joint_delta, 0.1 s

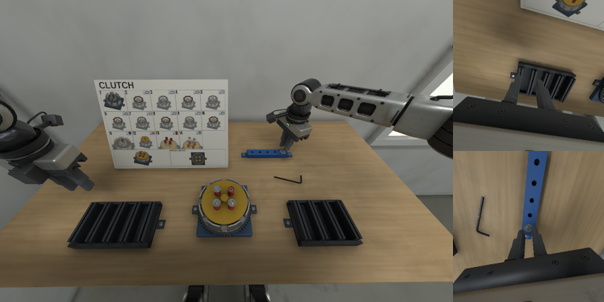R joints 84 38 -95 78 87 -81 -70, 525 -221 905, 0 0 -100, 94 35 0, 16. L joints 22 90 -22 128 90 -91 38, 310 360 982, 0 0 -100, 0 -100 0, 30. Torso joints 436. Base. Head 0 47. Camera 120 0 1309, 68 0 -73, 0 -100 0

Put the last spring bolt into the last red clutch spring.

R500503500505498503502500 B500500500
